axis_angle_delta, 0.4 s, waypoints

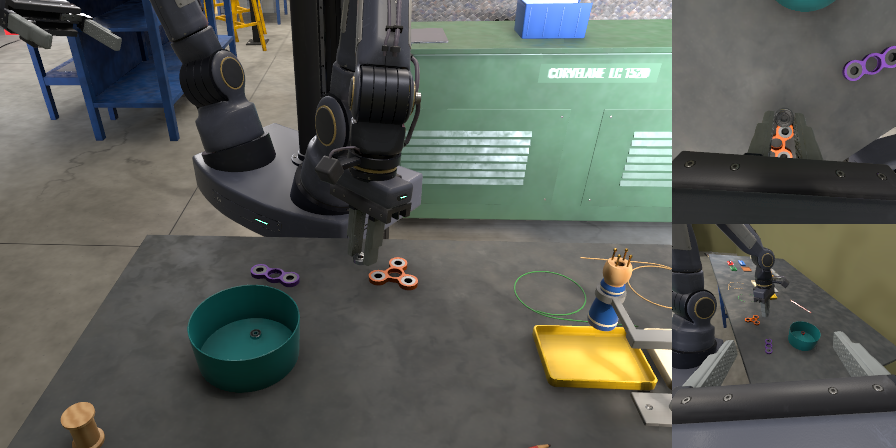R 390 -49 333, -15 95 -29, 94 22 26, 110. L 259 384 76, 14 -2 -99, -12 -99 0, 21. Camera 754 791 527, -62 -57 -53, -67 75 -3

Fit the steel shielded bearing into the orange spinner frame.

right position: 0.0 0.0 0.0; rotation: 0.11 -0.84 -0.53 0.1
left position: -5.9 1.4 -3.5; rotation: 0.01 0.14 0.99 4.1; gripper: 1.9
